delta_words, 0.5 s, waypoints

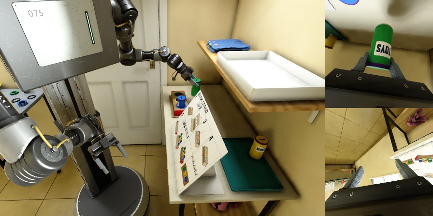R -207 605 455, 60 64 -49, 64 0 77, 91. L 223 510 1011, 73 66 -16, 21 1 98, 55. Base. Camera 700, -1 57 82, 100 1 0

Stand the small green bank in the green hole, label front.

R right 0 L left 107 down 45 away 96 tipaway 1 ccw 26 tipleft 1 close 2 B500500500
